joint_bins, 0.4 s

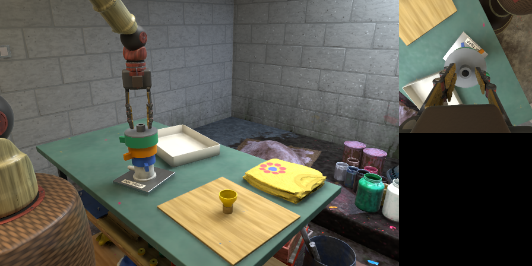R joints -2 2 30 102 0 46 138, 519 19 225, -1 0 -100, -69 72 1, 47. Torso joints 259. Camera -223 -665 539, 81 48 -34, 51 -86 -1

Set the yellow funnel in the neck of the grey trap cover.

150 121 122 128 128 141 107 139 128
